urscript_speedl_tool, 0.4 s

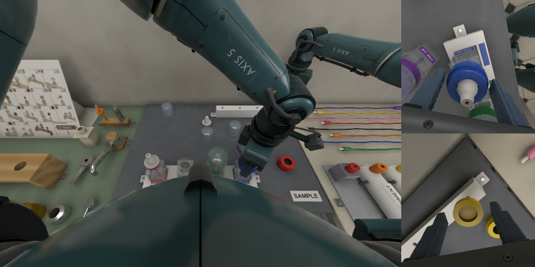R 332 373 486, 0 100 0, 87 0 -49, 60. L 131 351 177, 0 100 1, -51 1 -86, 63. Base. Head 0 52. Camera 480, 0 79 62, 100 0 0

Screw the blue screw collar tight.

speedl(in_tool([0.000, 0.000, 0.000, 0.00, 0.00, 0.00]), a=5) # right
rq_move(115) # right
speedl(in_tool([0.000, 0.000, 0.000, 0.00, 0.00, -0.01]), a=5) # left
rq_move(151) # left
set_base([0.000, 0.000, 0.000])
set_head([0.00, 0.00])
